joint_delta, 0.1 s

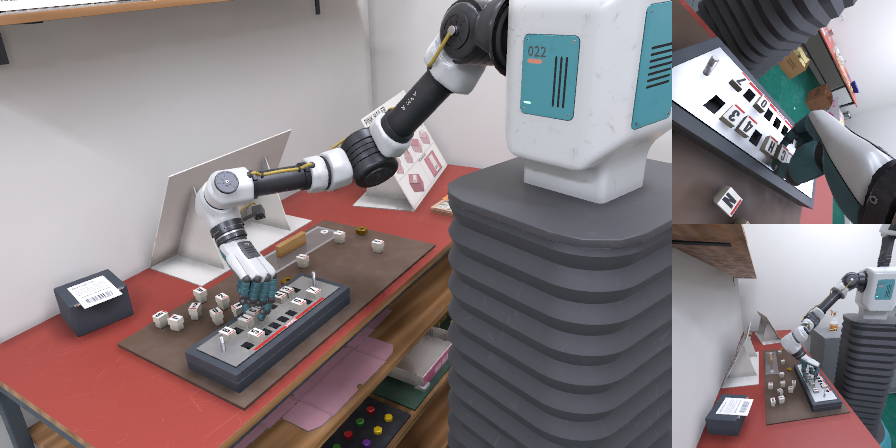R joints 10 42 83 80 -97 -116, 381 -389 64, 25 7 -97, -34 94 -1, 11, tips 15 28 124, 15 63 125, 7 45 62, -10 43 56, -22 42 51. Torso joints 444. Base. Camera 736 485 637, -49 -77 -40, -83 56 -7

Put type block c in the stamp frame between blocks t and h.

R497502505502502503503t500497500i500504500m500500500r500500500l500500500 B500500500
